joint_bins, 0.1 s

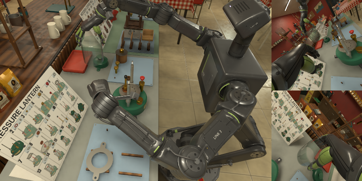R joints 111 12 -88 44 90 -73 16, 674 -83 323, 1 -1 -100, 95 30 1, 96, tips 14 -11 123, 21 106 124, 4 103 126, -12 100 122, -27 99 105. L joints 82 51 -61 80 119 -65 -42, 562 191 245, 14 -35 -93, -36 85 -38, 28, tips 15 -26 124, 23 -68 125, 7 -69 125, -10 -40 66, -21 -39 59. Torso joints 337. Base. Camera 411 702 808, 3 -71 -71, -99 -9 5

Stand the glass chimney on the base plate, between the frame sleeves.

130 130 128 144 126 126 139 227 128 128 128 128 128 128 128 128 128 128 128 128 128 128 128 128 128 128 128 128 128 128 75 128 128 128 128 128 128 128 128 128 128 128 128 128 128 128 128 128 128 128
